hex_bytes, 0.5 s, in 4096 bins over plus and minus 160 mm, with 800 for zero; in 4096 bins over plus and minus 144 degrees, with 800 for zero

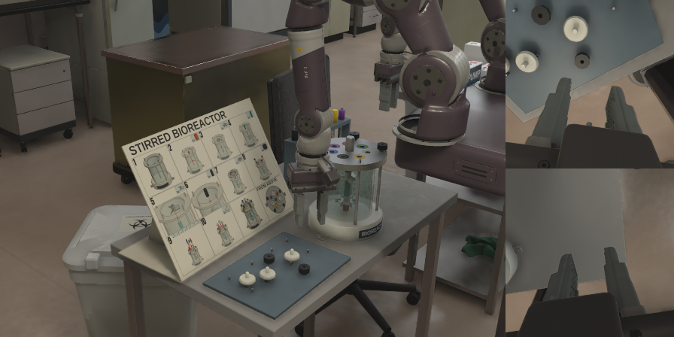R 382 549 1718, 0 100 0, 65 0 76, 30. L 125 641 1213, 0 100 0, 98 0 18, 38. Base. Camera 782, 0 40 92, 100 0 0

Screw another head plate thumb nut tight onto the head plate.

7FB7FC7FD800800800AE279E799AE08028047C898B800800800
